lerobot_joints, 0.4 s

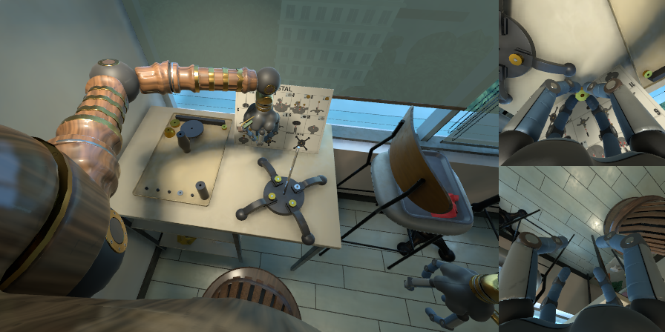R joints 107 89 -128 134 60 -65 -55, 304 -500 933, 0 0 -100, 0 100 0, 80, tips 0 -50 179, 50 0 179, 0 50 179, -50 0 179. L joints 40 80 -100 102 75 -85 -7, 673 168 1016, 3 7 -100, -33 94 6, 21, tips 0 17 178, 16 0 178, 1 -24 178, -26 0 178. Torso joints 470. Base. Camera 102 20 1702, 52 17 -84, 31 -95 0
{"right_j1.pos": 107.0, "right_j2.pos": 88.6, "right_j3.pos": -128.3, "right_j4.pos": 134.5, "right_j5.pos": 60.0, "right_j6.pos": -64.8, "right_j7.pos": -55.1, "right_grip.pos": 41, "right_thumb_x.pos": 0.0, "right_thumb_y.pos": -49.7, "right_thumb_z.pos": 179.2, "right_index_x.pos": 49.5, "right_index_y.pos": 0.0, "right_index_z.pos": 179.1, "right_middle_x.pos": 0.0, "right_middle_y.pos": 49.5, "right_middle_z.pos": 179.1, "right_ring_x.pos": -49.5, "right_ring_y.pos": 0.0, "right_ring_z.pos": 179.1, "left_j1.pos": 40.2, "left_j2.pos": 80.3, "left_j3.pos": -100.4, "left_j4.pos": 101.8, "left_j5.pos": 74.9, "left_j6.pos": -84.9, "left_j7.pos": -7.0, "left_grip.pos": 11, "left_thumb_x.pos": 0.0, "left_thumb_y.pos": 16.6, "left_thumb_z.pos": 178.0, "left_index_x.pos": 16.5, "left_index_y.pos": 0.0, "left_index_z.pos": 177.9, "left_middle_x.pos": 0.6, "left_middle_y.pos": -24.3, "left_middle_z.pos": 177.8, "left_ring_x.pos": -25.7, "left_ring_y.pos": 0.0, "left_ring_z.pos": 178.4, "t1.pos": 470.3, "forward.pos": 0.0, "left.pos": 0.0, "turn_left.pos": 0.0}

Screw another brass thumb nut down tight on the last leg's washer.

{"right_j1.pos": 107.1, "right_j2.pos": 88.8, "right_j3.pos": -128.2, "right_j4.pos": 134.7, "right_j5.pos": 60.1, "right_j6.pos": -64.8, "right_j7.pos": -55.1, "right_grip.pos": 41, "right_thumb_x.pos": 0.0, "right_thumb_y.pos": -49.6, "right_thumb_z.pos": 179.2, "right_index_x.pos": 49.6, "right_index_y.pos": 0.0, "right_index_z.pos": 179.2, "right_middle_x.pos": 0.0, "right_middle_y.pos": 49.6, "right_middle_z.pos": 179.2, "right_ring_x.pos": -49.6, "right_ring_y.pos": 0.0, "right_ring_z.pos": 179.2, "left_j1.pos": 24.9, "left_j2.pos": 77.1, "left_j3.pos": -95.3, "left_j4.pos": 92.3, "left_j5.pos": 76.5, "left_j6.pos": -91.4, "left_j7.pos": 32.7, "left_grip.pos": 3, "left_thumb_x.pos": 0.0, "left_thumb_y.pos": 10.0, "left_thumb_z.pos": 174.7, "left_index_x.pos": 7.8, "left_index_y.pos": -0.1, "left_index_z.pos": 173.5, "left_middle_x.pos": -0.4, "left_middle_y.pos": -13.6, "left_middle_z.pos": 172.9, "left_ring_x.pos": -13.9, "left_ring_y.pos": -0.1, "left_ring_z.pos": 172.5, "t1.pos": 469.0, "forward.pos": 0.0, "left.pos": 0.0, "turn_left.pos": 0.0}
